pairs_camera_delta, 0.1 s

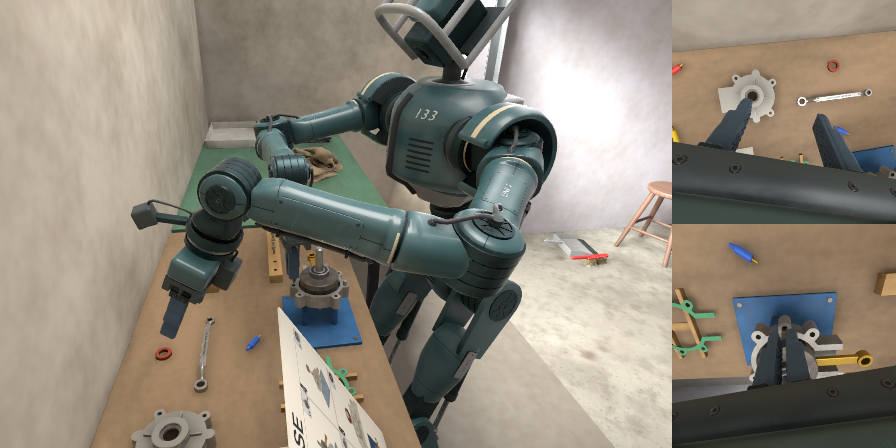R -87 93 864, -1 90 44, -34 -42 84, 6. L -211 120 602, -43 78 47, 17 -44 88, 68. Base. Camera 598, 2 -90 -44

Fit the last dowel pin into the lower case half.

R: position x=+0 y=+2 z=+2 grip=-6 | L: position x=+0 y=+0 z=+0 | base forward=+0 left=+0 turn_left=+0.0
